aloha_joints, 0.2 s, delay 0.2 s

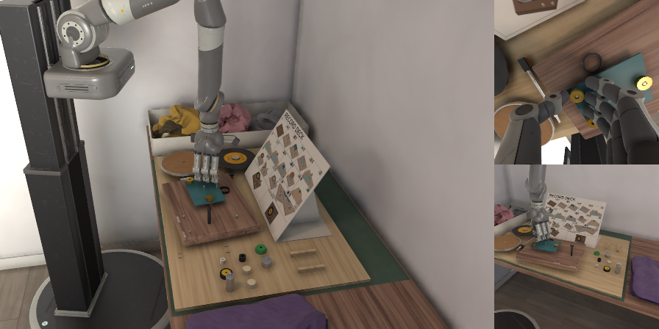R joints 8 59 12 125 75 -12 28, 429 29 97, 0 0 -100, -15 -99 0, 27, tips 0 -26 175, 30 24 178, 0 24 178, -30 24 178. Torso joints 970. Base. Camera 602 -1379 959, -3 87 -50, 100 5 3
[0.135, 1.027, 0.205, 2.179, 1.314, -0.214, 0.489, 0.18, 0.000, -0.026, 0.175, 0.030, 0.024, 0.178, 0.000, 0.024, 0.178, -0.030, 0.024, 0.178, 0.970, 0.000, 0.000, 0.000]

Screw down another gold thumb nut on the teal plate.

[0.006, 1.012, 0.077, 2.179, 0.925, -0.094, -0.038, 0.18, 0.000, -0.026, 0.175, 0.030, 0.023, 0.178, 0.000, 0.024, 0.178, -0.030, 0.024, 0.178, 0.970, 0.000, 0.000, 0.000]
